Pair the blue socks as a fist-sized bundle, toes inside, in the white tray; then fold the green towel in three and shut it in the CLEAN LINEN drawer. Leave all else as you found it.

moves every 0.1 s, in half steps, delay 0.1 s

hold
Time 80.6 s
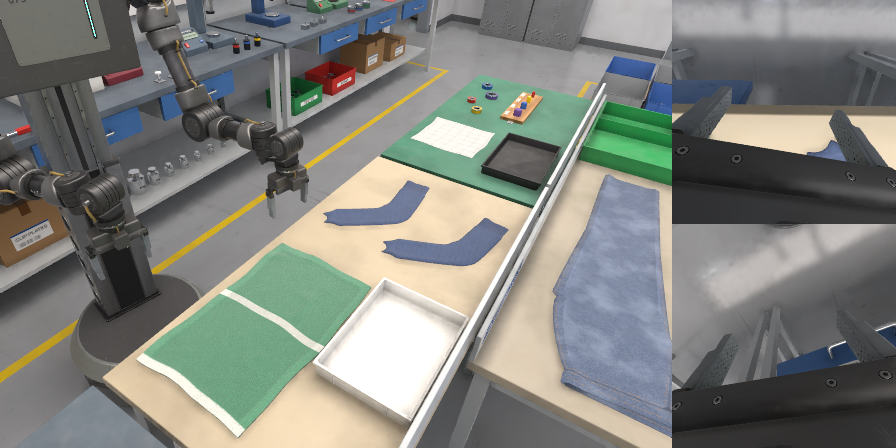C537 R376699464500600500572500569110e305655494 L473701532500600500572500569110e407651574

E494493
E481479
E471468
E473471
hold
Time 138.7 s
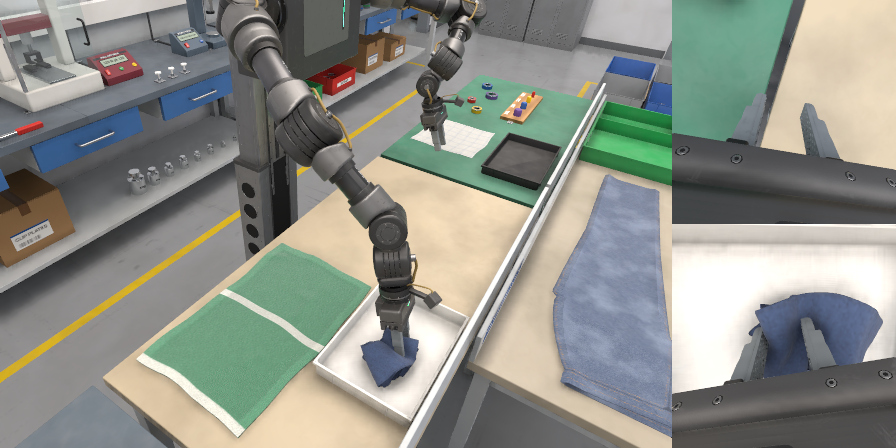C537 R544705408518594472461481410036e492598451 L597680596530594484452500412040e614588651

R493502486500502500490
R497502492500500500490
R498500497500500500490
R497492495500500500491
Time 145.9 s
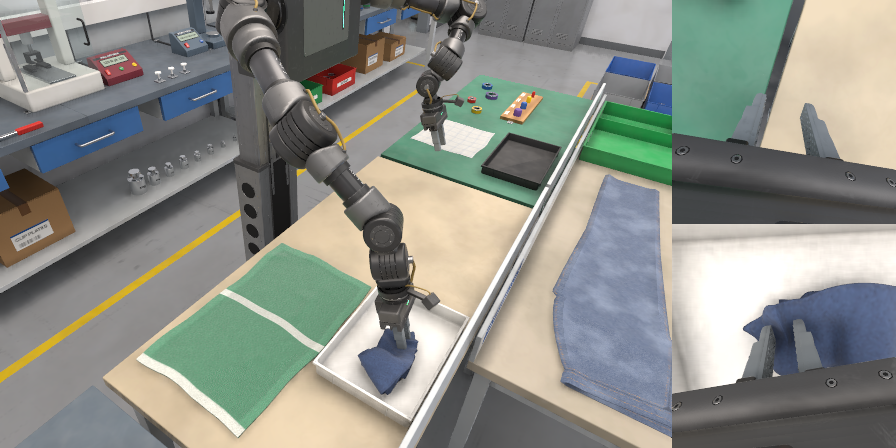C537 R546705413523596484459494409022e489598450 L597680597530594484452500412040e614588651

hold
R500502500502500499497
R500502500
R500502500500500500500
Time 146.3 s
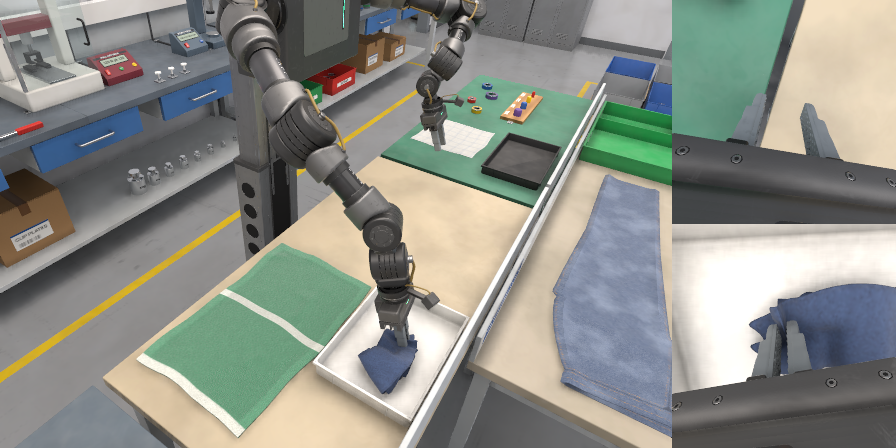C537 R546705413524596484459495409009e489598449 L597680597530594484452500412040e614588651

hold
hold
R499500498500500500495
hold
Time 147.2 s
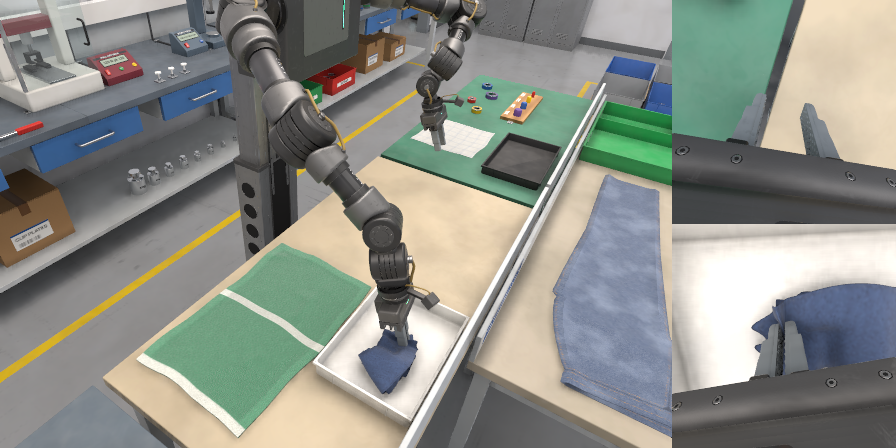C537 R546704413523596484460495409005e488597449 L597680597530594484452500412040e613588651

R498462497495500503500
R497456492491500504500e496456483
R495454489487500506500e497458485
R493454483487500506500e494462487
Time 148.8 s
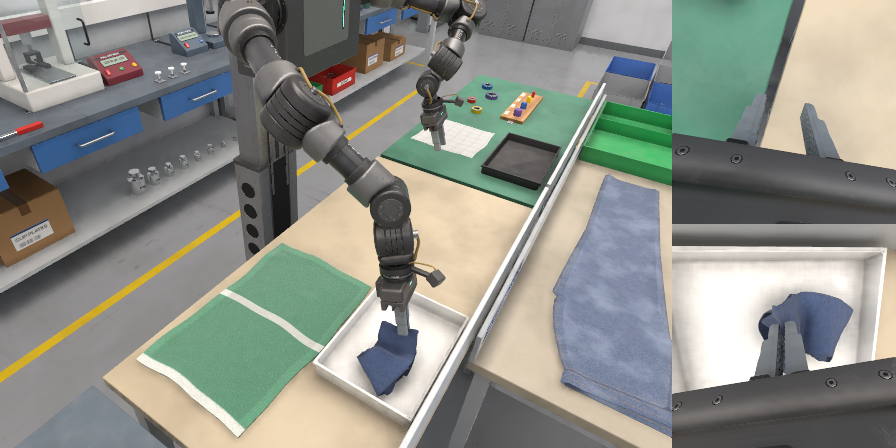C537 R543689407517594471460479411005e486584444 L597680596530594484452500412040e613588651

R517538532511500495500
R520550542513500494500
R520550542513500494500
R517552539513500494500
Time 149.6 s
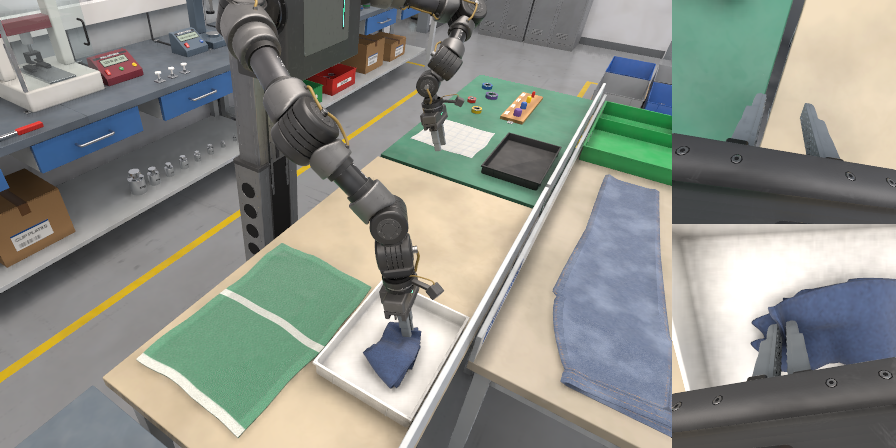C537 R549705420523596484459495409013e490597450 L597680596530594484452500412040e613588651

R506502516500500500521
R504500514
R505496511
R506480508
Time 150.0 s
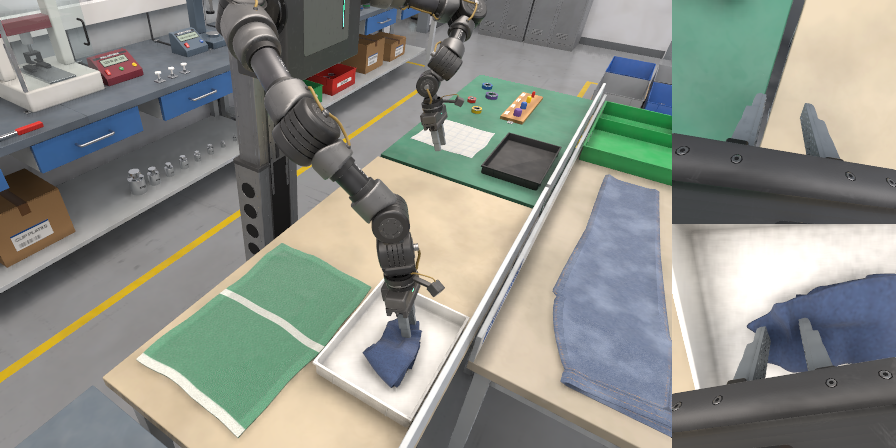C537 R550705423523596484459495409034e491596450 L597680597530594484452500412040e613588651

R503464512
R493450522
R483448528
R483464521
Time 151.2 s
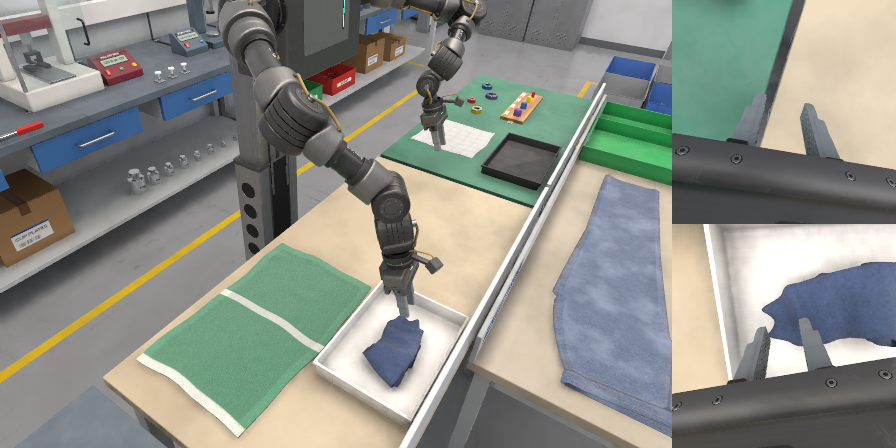C537 R549697427523596484459495409026e487591446 L597680597530594484452500412040e613588651

R508548494
R501540497
R500526500
R498512501
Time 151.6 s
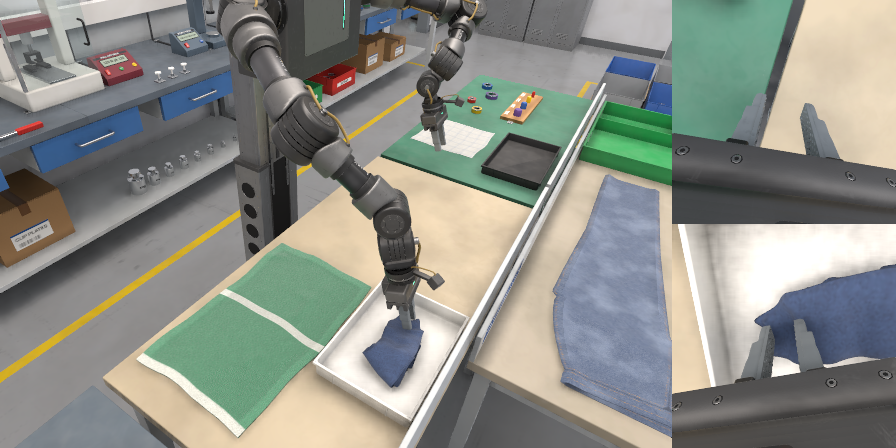C537 R550705426523596485459495409024e490596449 L598680596530594484452500412040e613588651

R498506501499498498492
R499508498
R497506495500500500490
R497506495501500502491
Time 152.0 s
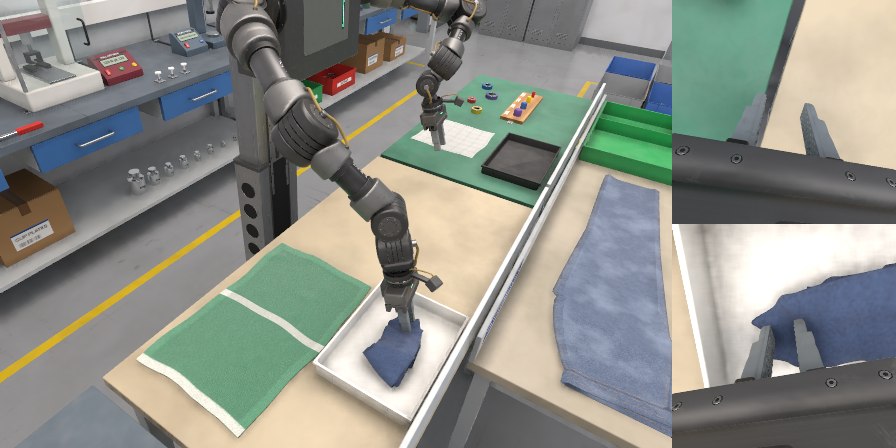C537 R550707426524596484460494409014e490597450 L597680597530594483452500412040e613588651

R496506493501500502493
R496506493
R496506493500500500495
hold
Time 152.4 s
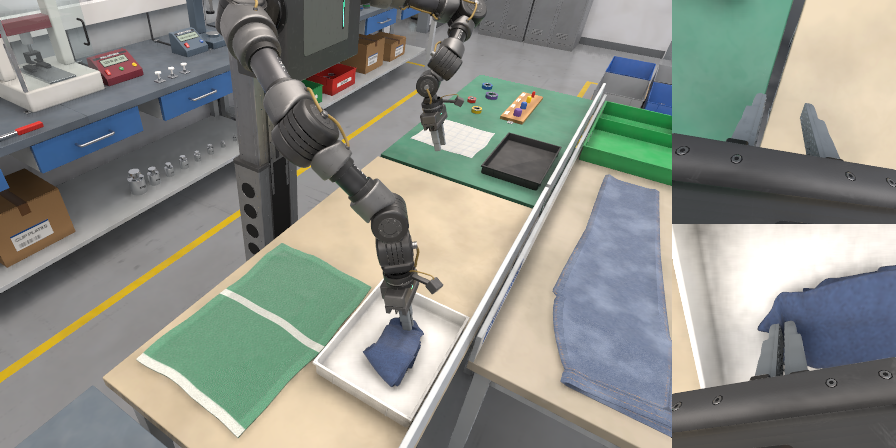C537 R550707425523596484460495409004e490597450 L597680597530594483452500412040e613588651

R496504498
R496494498
R495482496498500501500
R494464487492500503500
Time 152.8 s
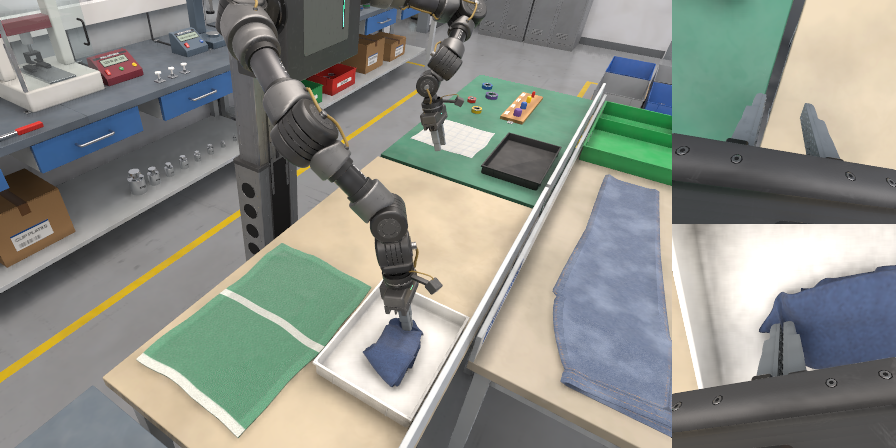C537 R549706424523596484460494409002e489596449 L597680596530594484452500412040e613588651

R489452476486500507500
R484450465481500511500
R482460462482500509500
R488476472487500506500
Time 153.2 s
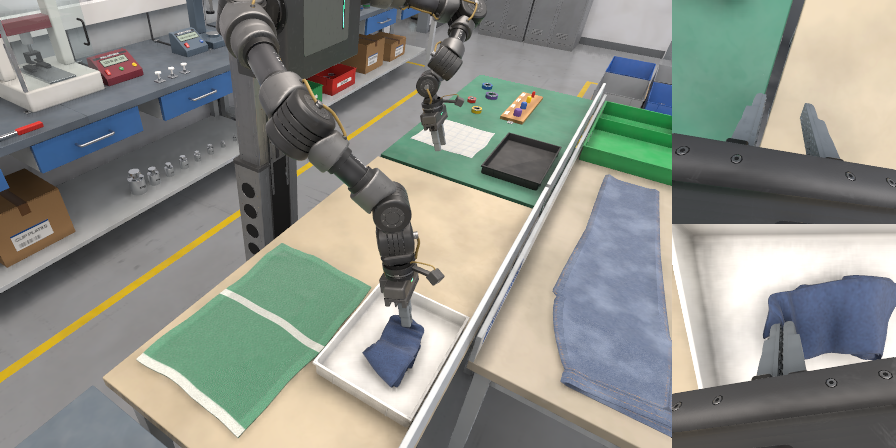C537 R547697419519595474461483410002e488589446 L597680597530594484452500412040e613588651

hold
hold
hold
hold
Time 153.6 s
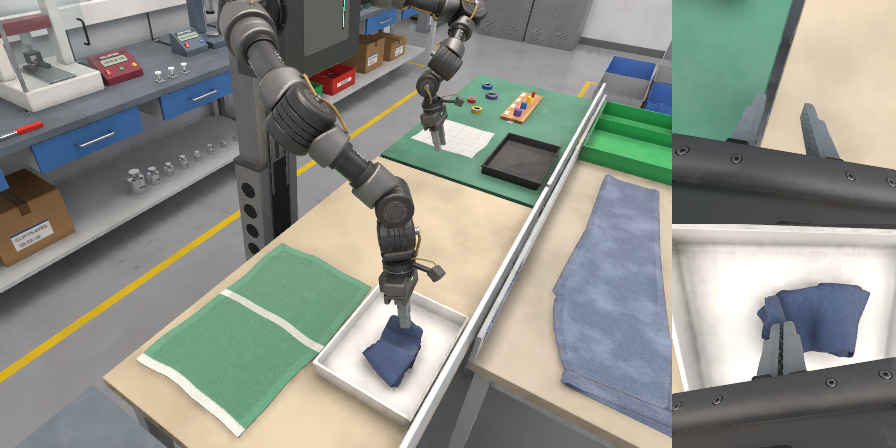C537 R546695416517594470461479410002e488588446 L597680596530594484452500412040e613588651

R488504479494500502500e503498501
R478510457491502504500
R475518447488502503500
R475526452489500505500
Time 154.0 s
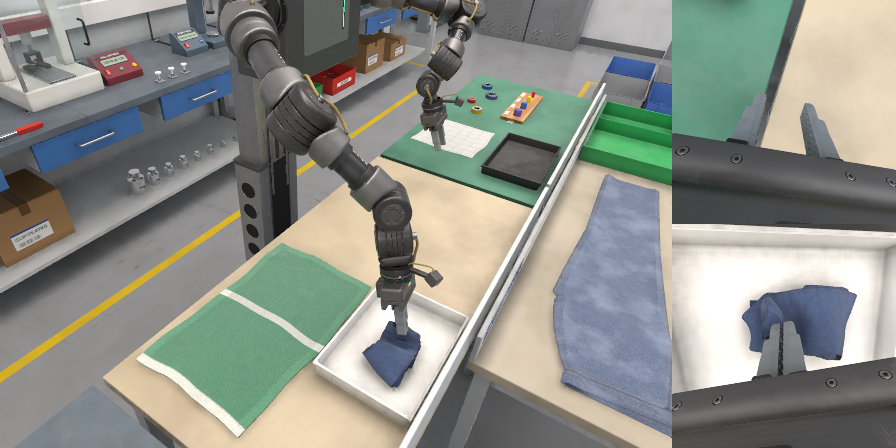C537 R543696411515593467460475412002e489589446 L597680597530594483452500412040e613588651

R476532456487500506500
R479530461489500505514
R486520471492500503500
R492508484496500501500
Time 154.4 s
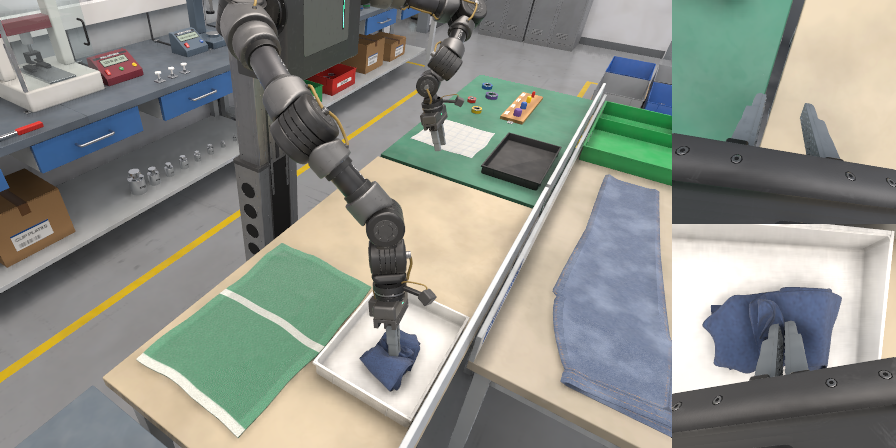C537 R538702402512591459462466414016e490595449 L597680597530594484452500412040e614588651

R495500496
R496494501
R496480508
R494466516
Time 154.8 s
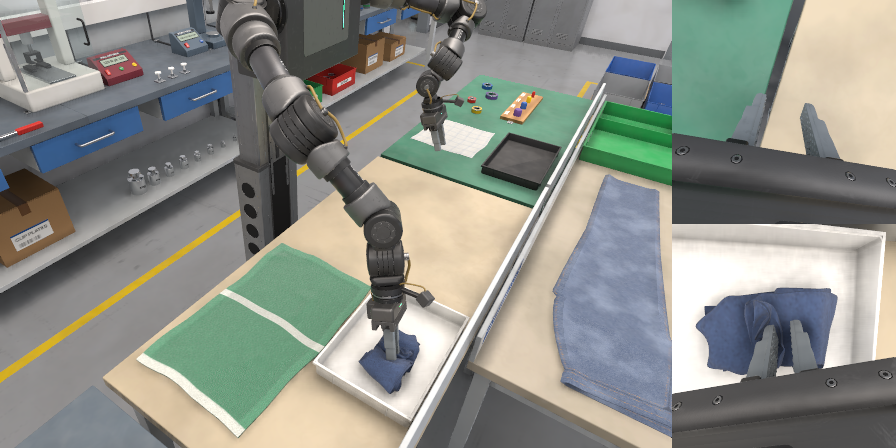C537 R538701402512590458462466414016e489594448 L597680596530594484452500412040e613588651

R493454522
R496454527502500499506
R514470543514500493500
R531490561530500487500
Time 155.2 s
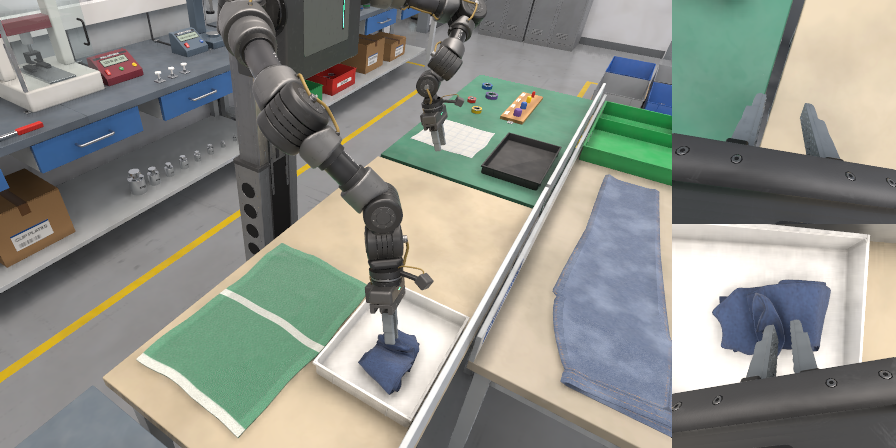C537 R538693408514591461461469413018e484586443 L597680597530594484452500412040e614588651

R543500572538500485500
R542500566536500486500
R527500544524500489500
R509500518511500495500
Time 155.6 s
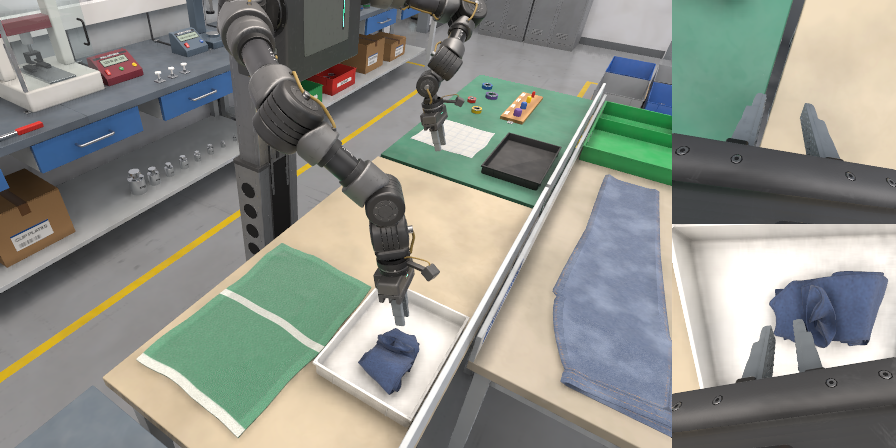C537 R546692420523596483459493409022e483586443 L597680596530594484452500412040e614588651

R499500503
hold
R500500500
hold
R501508494497500502494
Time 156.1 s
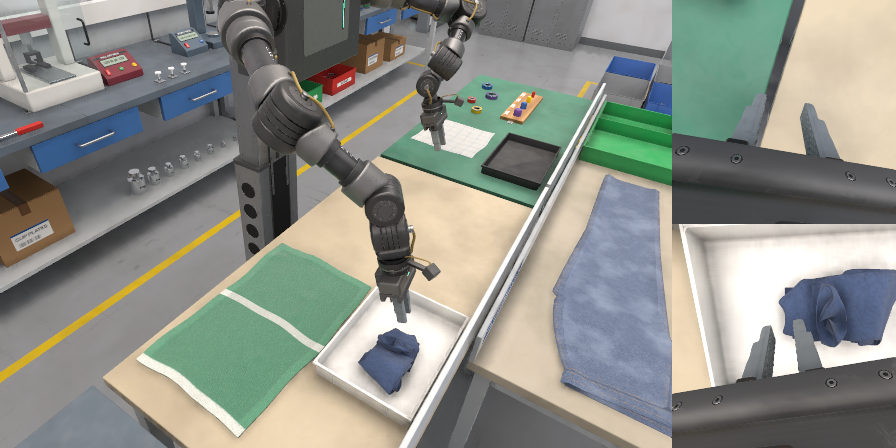C537 R546693421523596484459495409022e482586443 L597680596530594484452500412040e614588651

R502526482489500505500
R502542474483498507500
R502552477479498509500
R499546484481500508500
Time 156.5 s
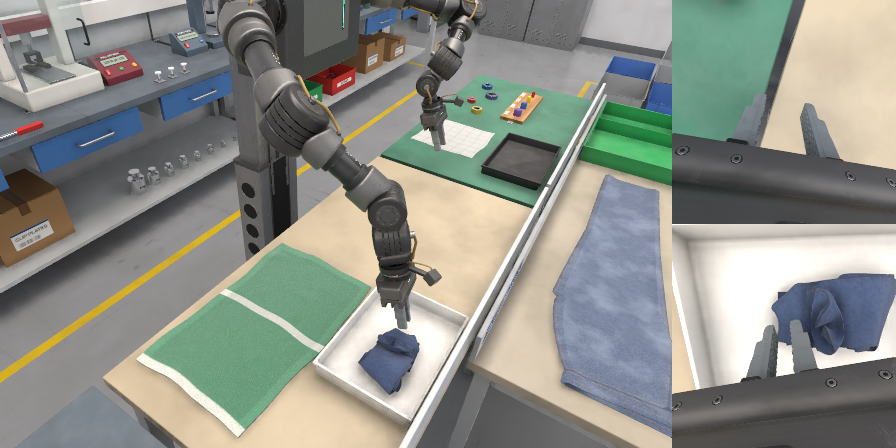C537 R546698417520595477460486409016e488592447 L597680597530594484452500412040e614588651

R497536492
R497522495
R499510498
R499506503502500499512
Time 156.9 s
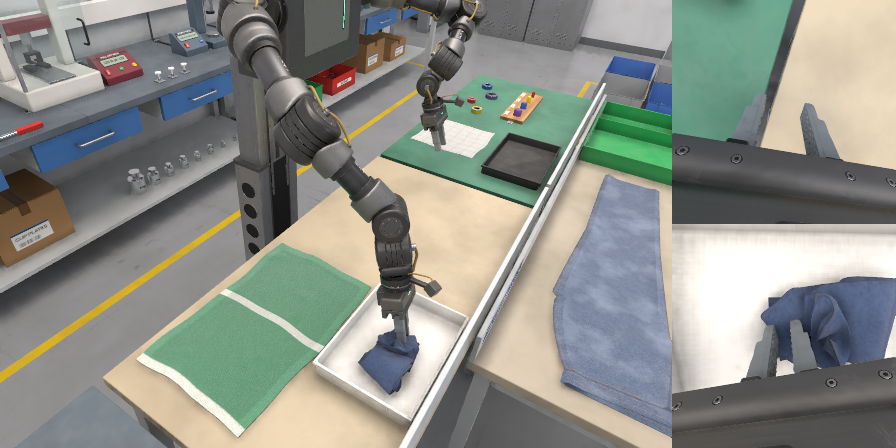C537 R546705415517594470460479411016e491596450 L597680596530594484452500412040e614588651

R503502508506500498500
R506502513509500496525
R507500514511500495500
R504500514509500496516
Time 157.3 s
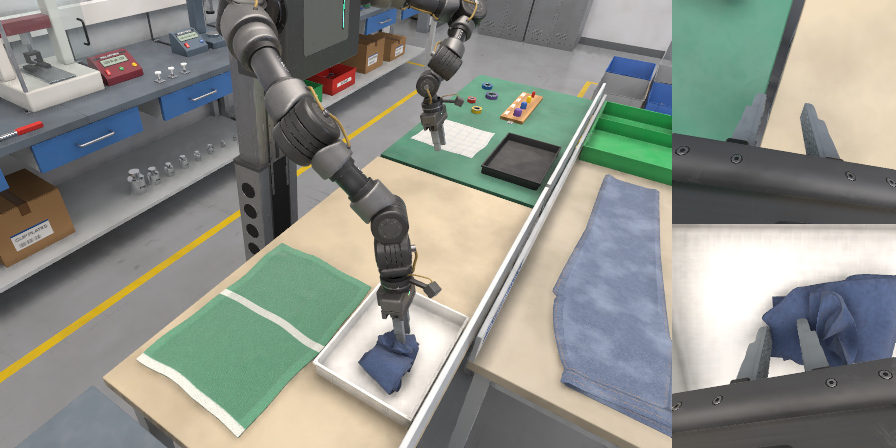C537 R546706417519595475460484410041e490597450 L597680596530594484452500412040e614588651

R506498513508500497500
R507500514506500498513
R507500514505500497500
R505500511
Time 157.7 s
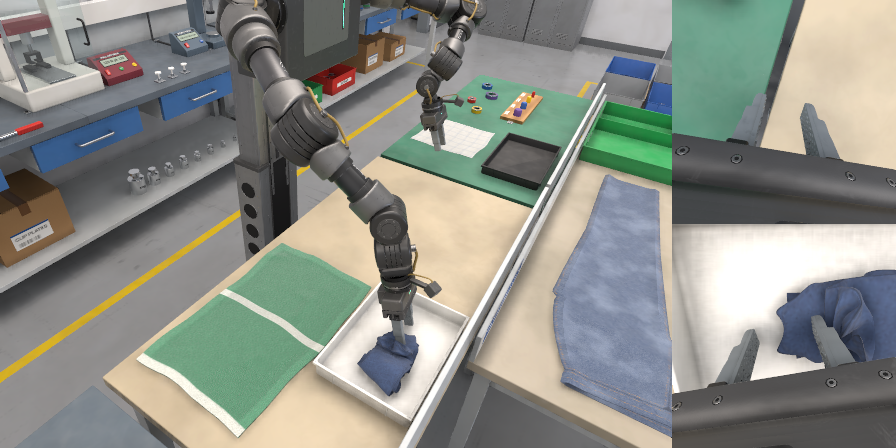C537 R547705419521596479460489409066e490596449 L597680596530594484452500412040e614588651

R502500506
hold
hold
hold
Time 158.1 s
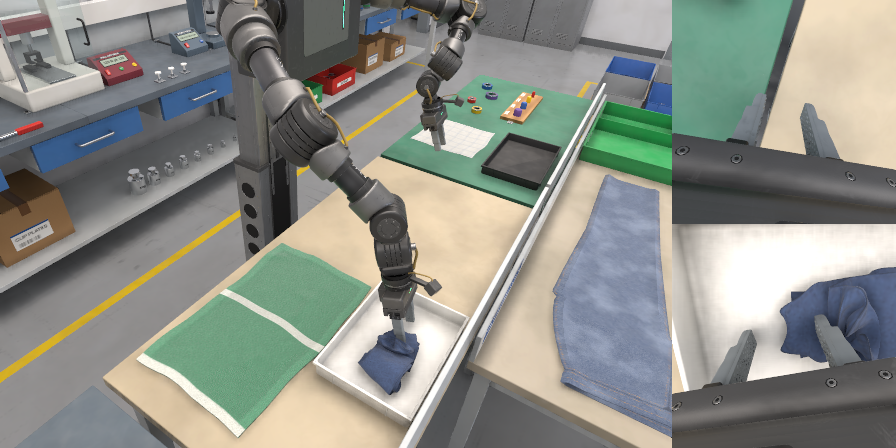C537 R548706421522596480460490409066e489596449 L597680596530594484452500412040e614588651

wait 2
R498488497508500497484
R496476493514500496466
R491474482511500495500
R487486477506498498460
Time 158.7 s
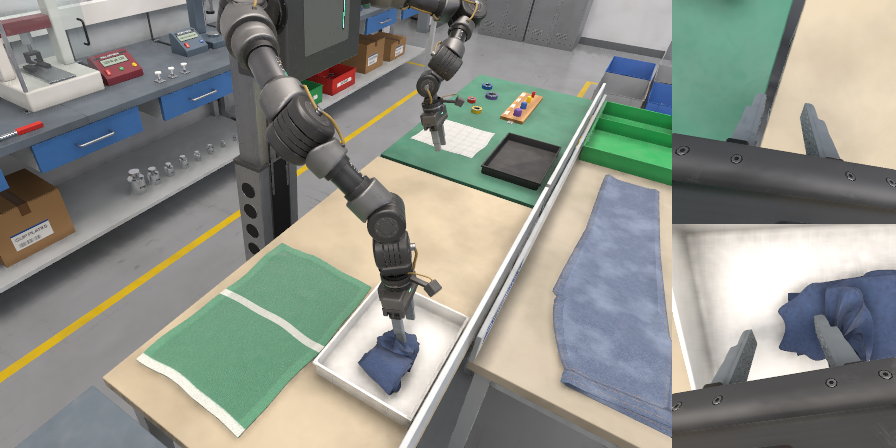C537 R548702420524596486459496409058e488595448 L597680596530594484452500412040e614588651

R488500479502500499469
R494512484500500500500
R497522492
R499524498
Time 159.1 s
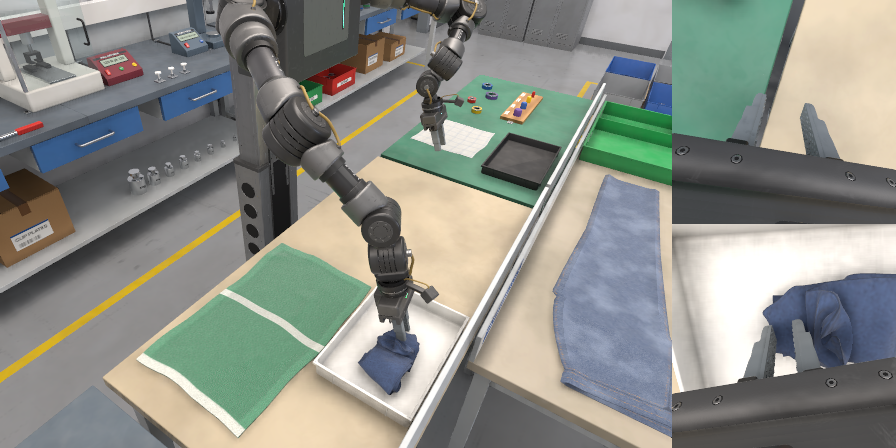C537 R546704416524596487460498408020e487596448 L597680596530594484452500412040e614588651

R498518501
R500512500500500500493
R499508498
R496508498500500500495
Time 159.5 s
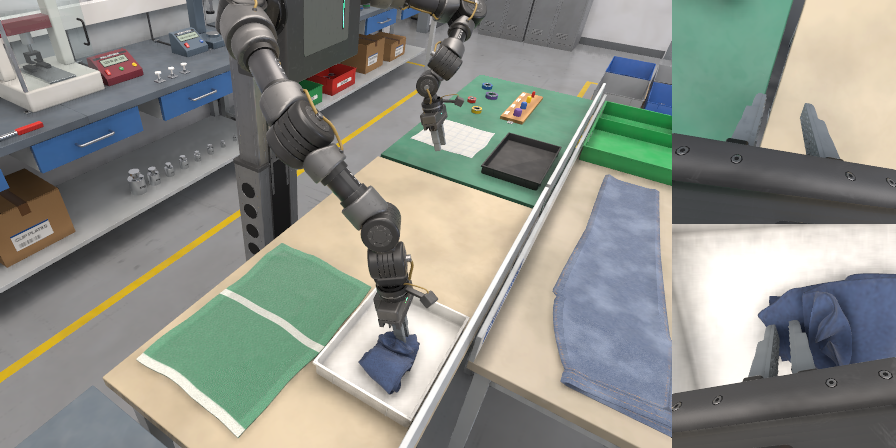C537 R546706416524596487460498408013e488598449 L597680597530594483452500412040e614588651

R497508495
R497506495501500502495
R496506493
hold
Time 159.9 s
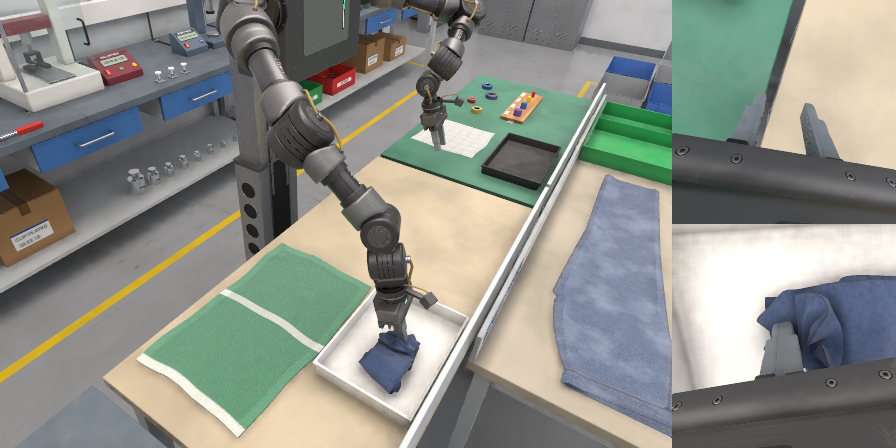C537 R545706415524596487460497408000e488598449 L597680597530594483452500412040e613588651

R496506498
hold
R498496501
R501484509
R510482527
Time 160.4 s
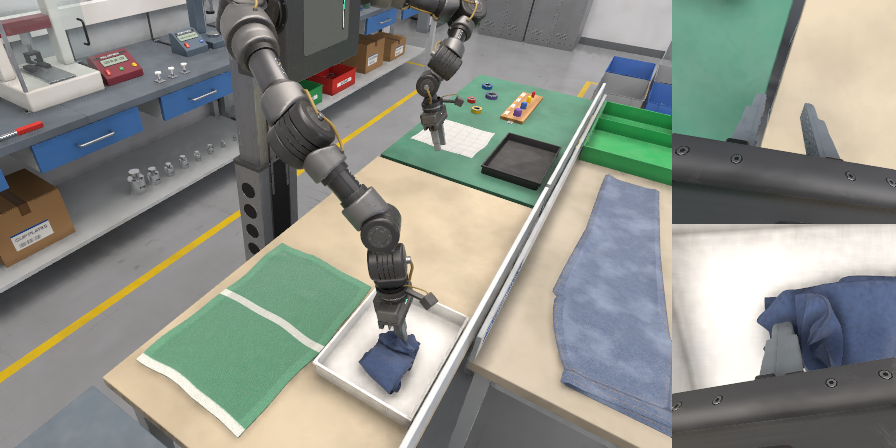C537 R545705415524596487460497408000e487597448 L597680597530594484452500412040e613588651

R519486547
R526488557
R525488556
R516492535
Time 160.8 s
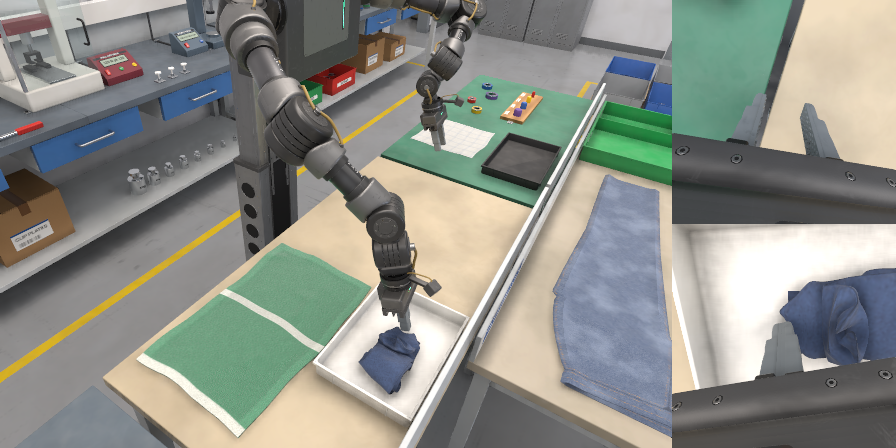C537 R549702424524596487460497409000e488594447 L597680596530594484452500412040e614588651

hold
hold
hold
hold
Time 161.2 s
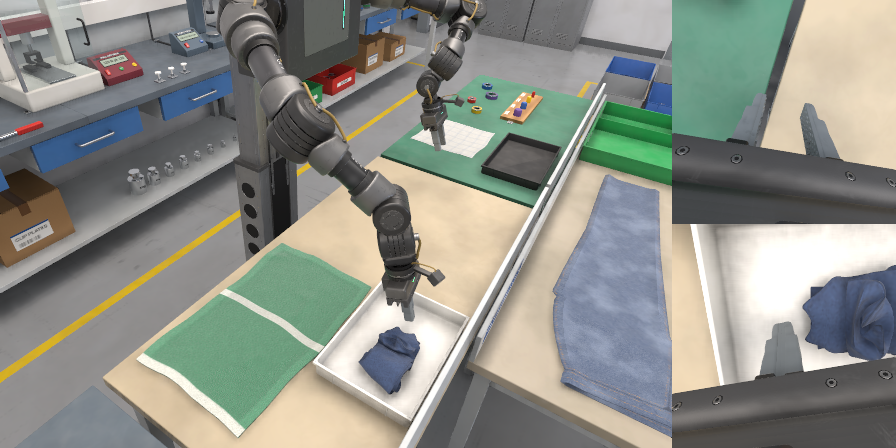C537 R550701427524596487460497409000e488594447 L597680596530594484452500412040e614588651

R494464487500500500540
R485434467502500499540
R470436441501500497540
R456464426502500499535
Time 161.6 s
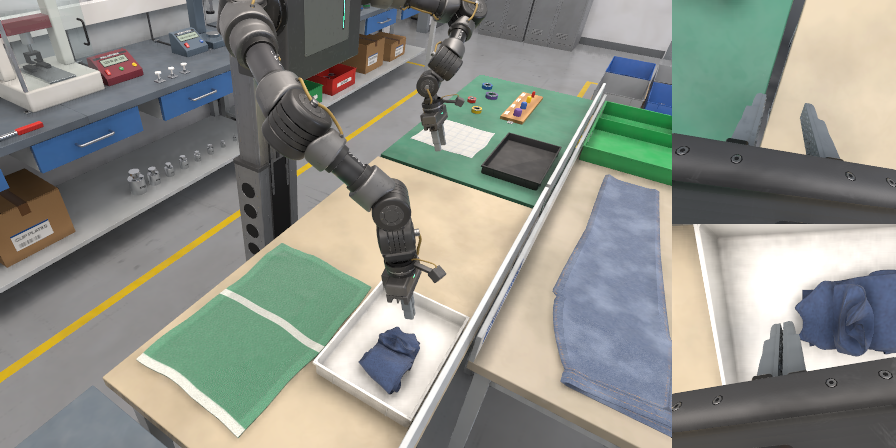C537 R549693422524596487460498408016e483587443 L598680597530594483452500412040e614588651

R451484415
R451494412502500499500
R451504412
R456516419
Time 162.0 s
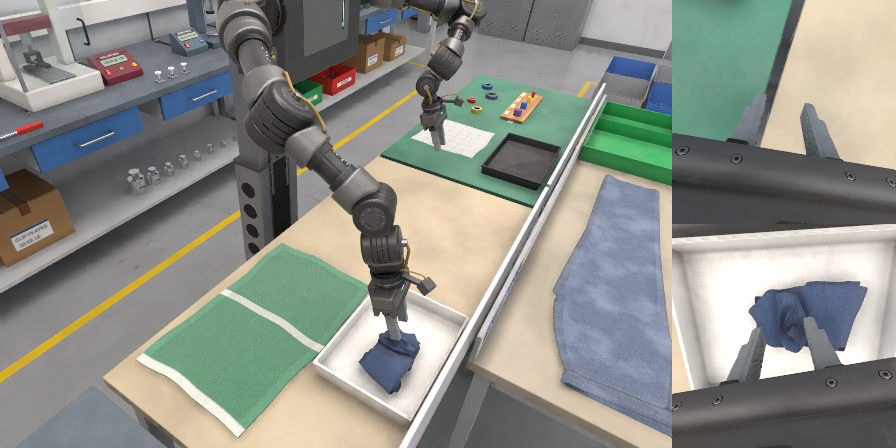C537 R539690405525596488460499408044e479587442 L597680596530594484452500412040e614588651

R468544437502500499500
R480570458
R492564481e550580553
R501540494e530552538
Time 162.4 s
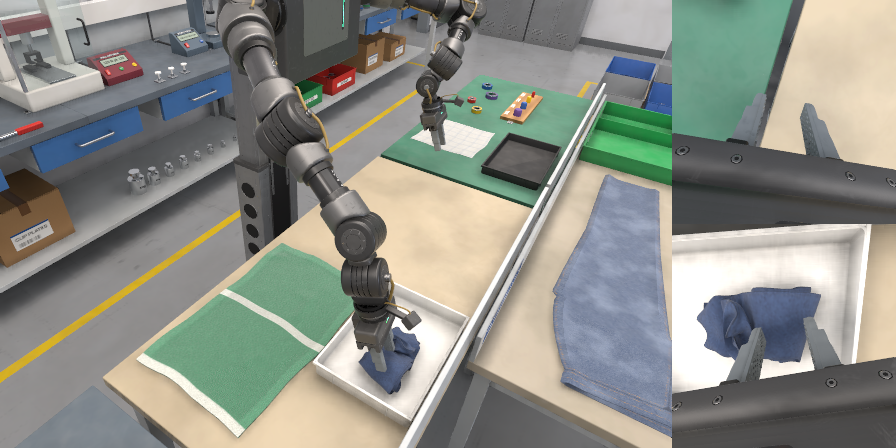C537 R533698394525596490460501408044e485597448 L597680596530594484452500412040e614588651

R503518501e513526520
R499508503497500499490e504512509
R499504506499500498490e495498496
R504504509500500500490
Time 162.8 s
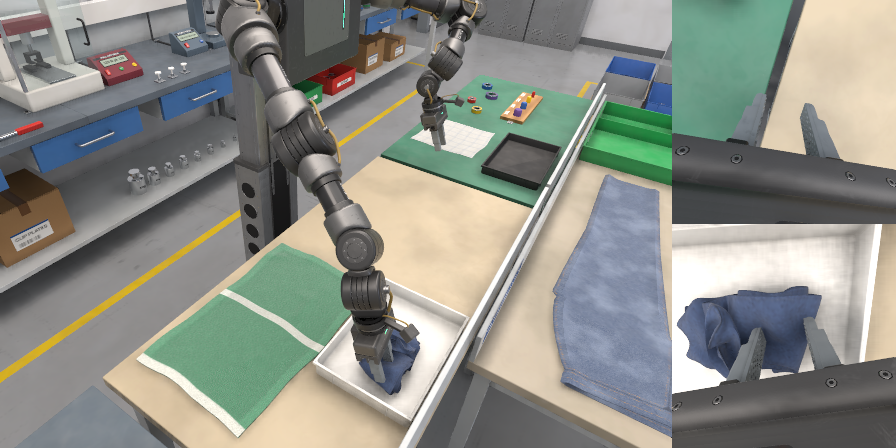C537 R533703394526596489460500408040e489604452 L597680597530594483452500412040e613587651

R507504510500502500490
R507502514500500500490
R504502514500500500490
R506500516500500500490
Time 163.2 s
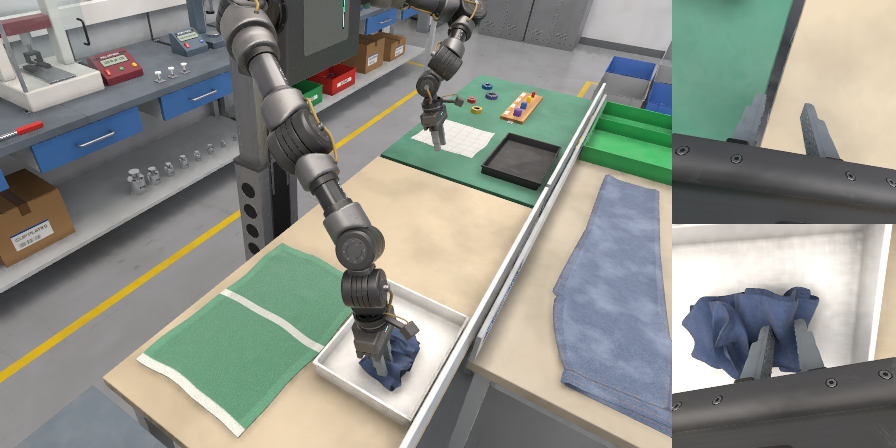C537 R534703396526596489460500408024e487601450 L597680596530594484452500412040e613588651

R504500509500500500490
R502500503501500502492
R501490502501500502494
R501474504500500500495
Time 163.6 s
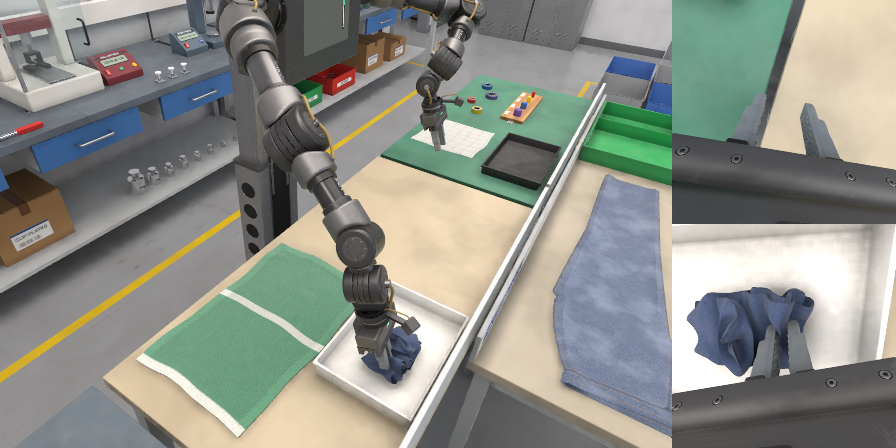C537 R534703397526596489460500408010e486600449 L597680596530594484452500412040e613588651

R504458509500500500495
R506452516500500500495
R504466514
hold
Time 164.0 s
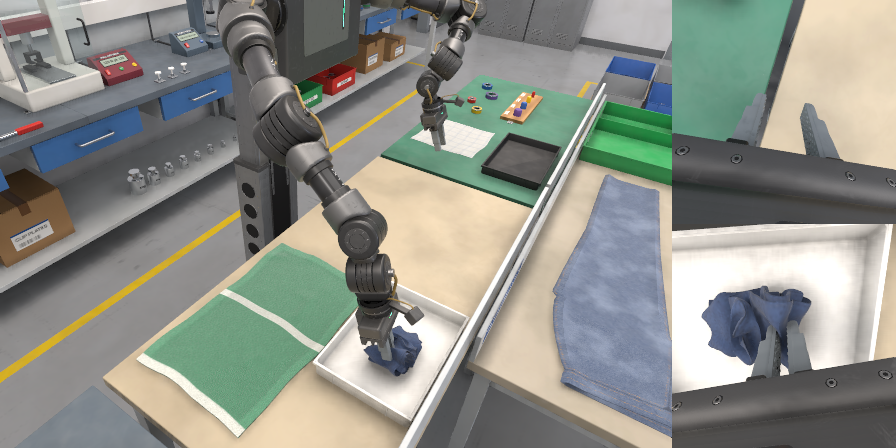C537 R535695400526596489460500408009e480591443 L597680596530594484452500412040e613588651

hold
R502500499
hold
hold
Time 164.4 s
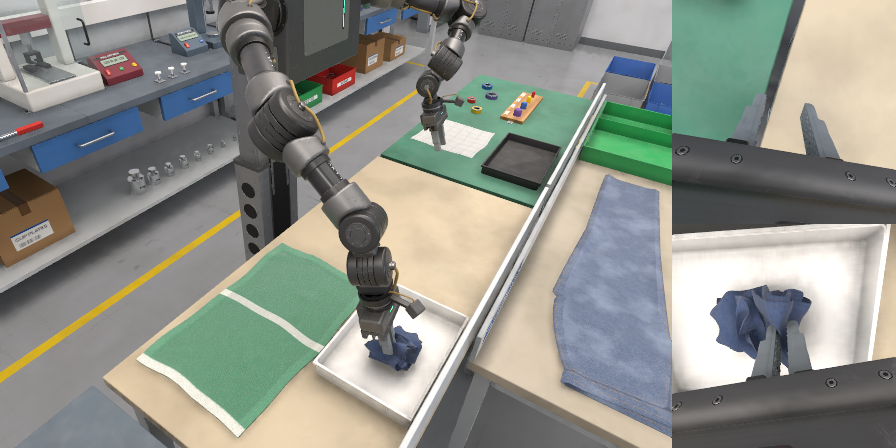C537 R535694400525596489460500408009e480590443 L597680596530594484452500412040e613588651

hold
hold
hold
R511482512492500503500
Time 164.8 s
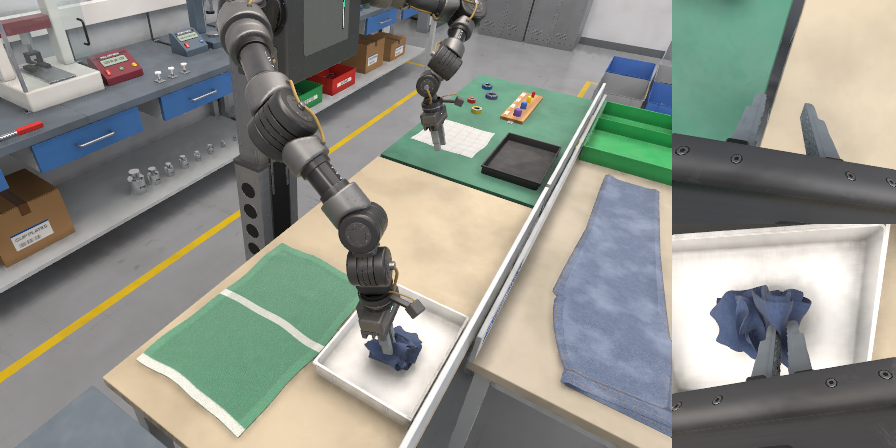C537 R535694400526596489460500408009e480590443 L597680596530594484452500412040e613588651

R521464524484500506500
R528460539483500507500
R527470544484500508500
R530484549481500508500
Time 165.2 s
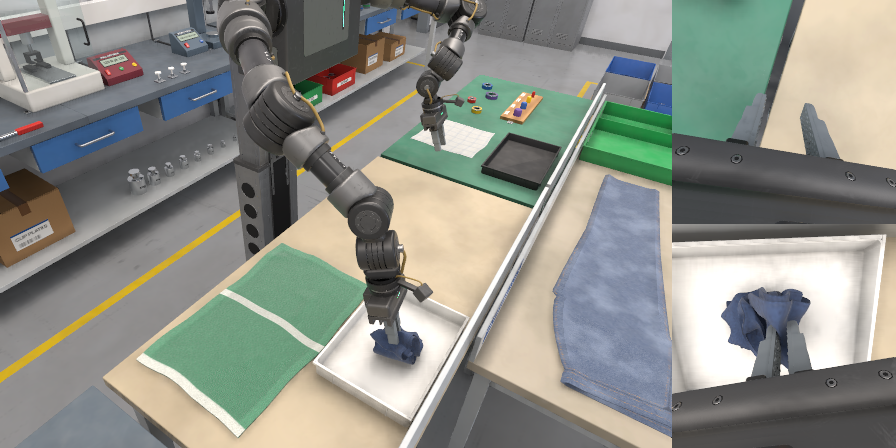C537 R539688405522595480460490409009e480584441 L597680596530594484452500412040e613588651

R532494551481500508500
R532506551482502509500
R529512548482502509500
R527522547482500509500
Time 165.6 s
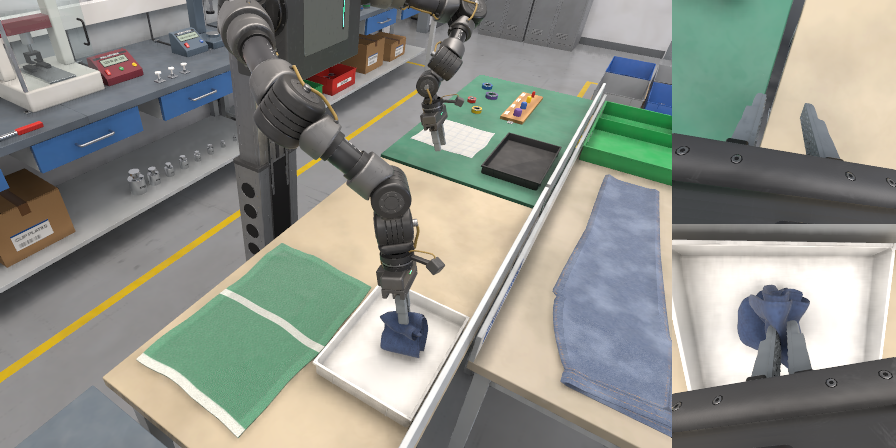C537 R546688416516593468460476411009e488584444 L597680596530594484452500412040e613588651

R524530544481500508500
R520540537482500509500
R515544526484500508500
R508532516489500505500
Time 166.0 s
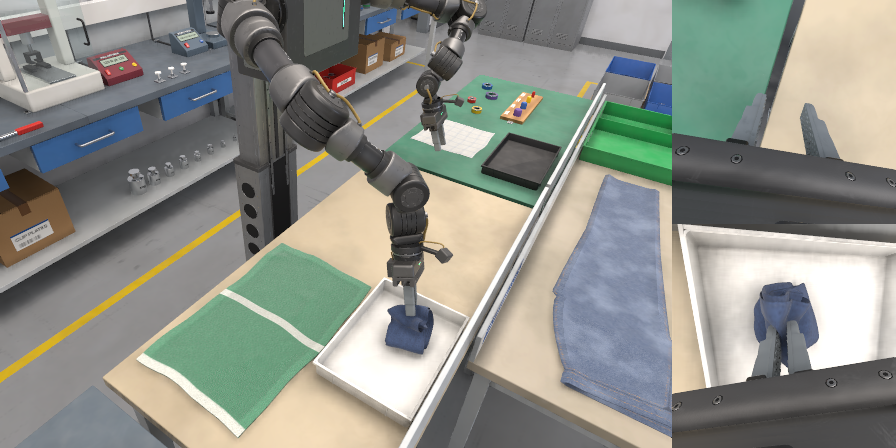C537 R550693423512590457462464415009e496589450 L597680597530594484452500412040e613588651

hold
hold
R497500499
hold
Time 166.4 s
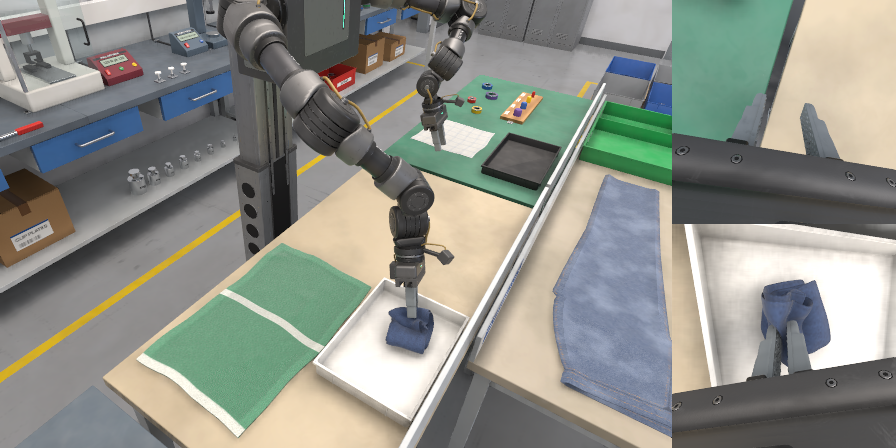C537 R551697425510588453463459417009e500593453 L597680596530594484452500412040e613588651

hold
R497478495506500498500
R493456490513500494500
R490444485516500492500
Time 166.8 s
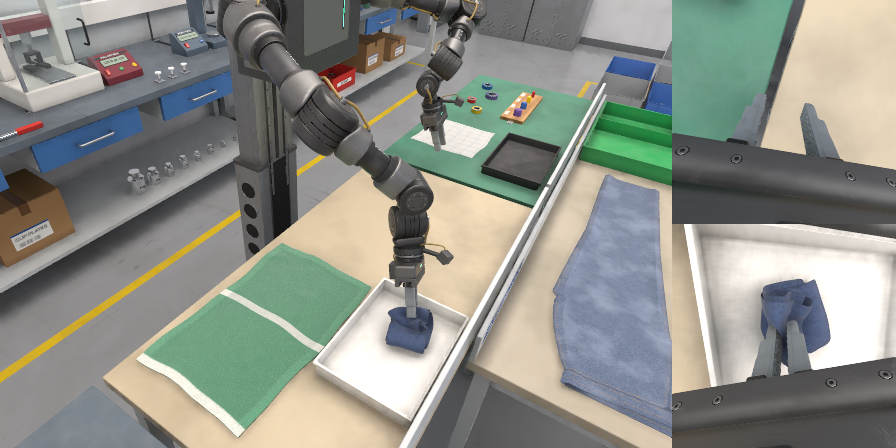C537 R551694425511589455462462415009e496589450 L598681597530594484452500412040e613588651

R486448483517500493500e461452466
R486450476517500493500
R485456469517500493500
R481464464517500493500
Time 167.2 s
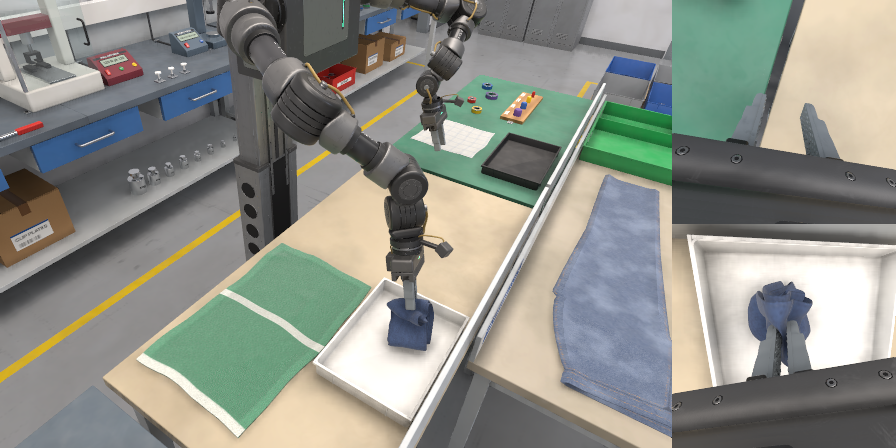C537 R548685421515592465461473412009e490582445 L597680596530594484452500412040e613587652

R478470459516500492500
R473480456516500492500
R474488457514500493500
R482494473509500496500
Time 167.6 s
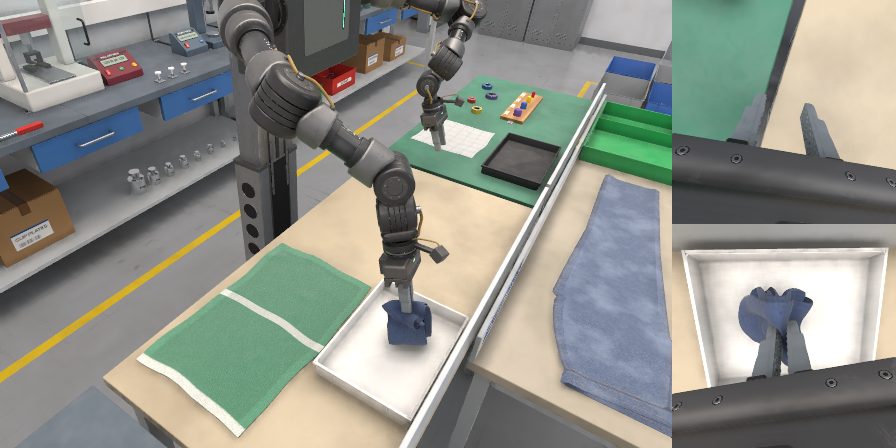C537 R543679412520595477460487409009e479577440 L597680596530594484452500412040e613588652

hold
R502500499
R503500501
hold
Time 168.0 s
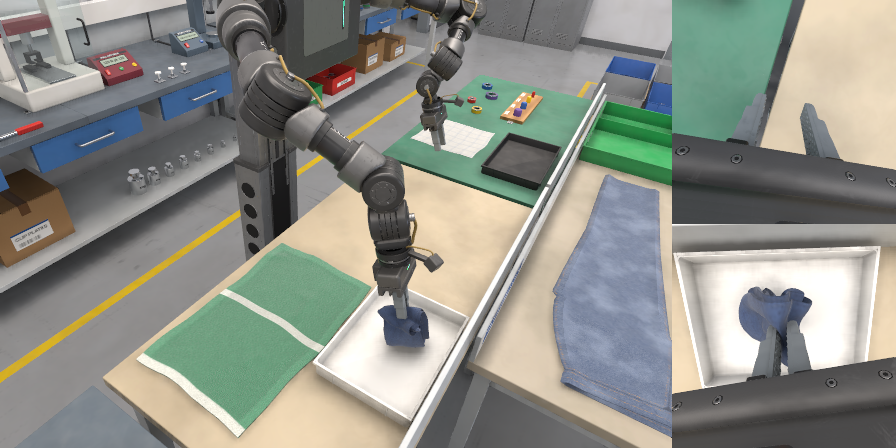C537 R542678410521596480460489409009e478578440 L597680596530594484452500412040e613588652

hold
hold
hold
R491512482504500499500
